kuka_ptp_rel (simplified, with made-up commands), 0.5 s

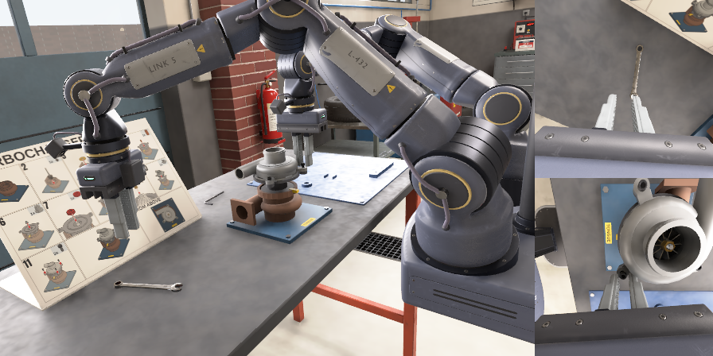R joints -3 56 56 88 124 -83 -23, 434 45 137, 0 0 -100, 100 9 0, 14. L joints -5 45 -63 65 26 75 -21, 509 480 138, 0 -1 -100, 43 -90 1, 22. Torso joints 516. Base. Camera -55 775 394, 61 -73 -32, -78 -61 -10

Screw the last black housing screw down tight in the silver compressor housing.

R: PTP_REL {A1 -2.63, A2 -2.56, A3 -4.81, A4 0.47, A5 3.22, A6 2.66, A7 25.01}
R: GRIP(6.7)
L: PTP_REL {A1 0.03, A2 0.03, A3 0.01, A4 -0.05, A5 0.01, A6 0.02, A7 0.00}
